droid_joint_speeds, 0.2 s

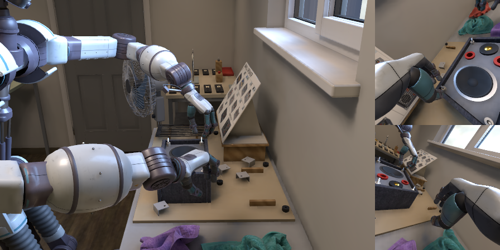R joints 70 71 -76 106 114 -18 -42, 680 -261 1036, 31 34 -89, 59 66 46, 40, tips 21 27 153, 33 88 155, 9 88 155. L joints 91 56 -93 110 63 -48 32, 682 173 1025, 0 0 -100, -86 52 -1, 28, tips 21 -31 154, 33 -79 155, 9 -80 155. Torso joints 552. Base. Camera 657 -1186 1588, -2 93 -37, 100 1 -3

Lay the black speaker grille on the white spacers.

[-0.01, 0.00, -0.01, 0.00, 0.00, 0.00, 0.00, 0.66, 0.000, 0.000, 0.000, 0.000, 0.000, 0.000, 0.000, 0.000, 0.000, 0.05, 0.02, 0.04, 0.03, 0.08, -0.06, -0.03, 0.81, -0.004, -0.010, 0.001, 0.000, 0.000, 0.000, 0.000, 0.000, 0.000, 0.002, 0.000, 0.000, 0.00]
